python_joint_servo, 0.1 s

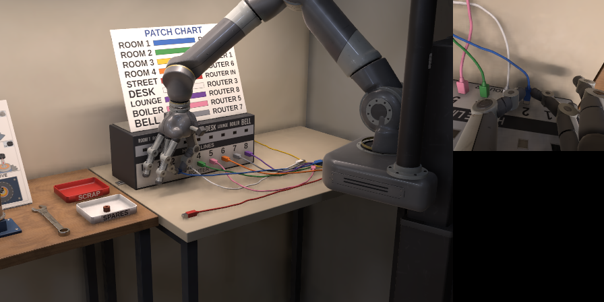R joints -1 38 27 99 -43 54 -54, 610 196 58, 9 -4 -100, 14 99 -3, 8, tips 0 -18 175, 30 95 177, 0 14 177, -30 95 176. Torso joints 773. Base. Camera -509 1373 604, 60 -75 -29, -78 -62 0
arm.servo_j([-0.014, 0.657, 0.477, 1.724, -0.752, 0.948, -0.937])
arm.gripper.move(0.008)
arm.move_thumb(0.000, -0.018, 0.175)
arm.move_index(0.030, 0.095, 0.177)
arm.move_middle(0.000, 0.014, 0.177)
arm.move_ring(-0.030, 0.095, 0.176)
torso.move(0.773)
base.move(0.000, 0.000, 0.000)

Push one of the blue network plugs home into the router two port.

arm.servo_j([-0.018, 0.654, 0.470, 1.729, -0.769, 0.923, -0.936])
arm.gripper.move(0.000)
arm.move_thumb(0.000, 0.006, 0.164)
arm.move_index(0.030, 0.094, 0.177)
arm.move_middle(0.000, -0.022, 0.157)
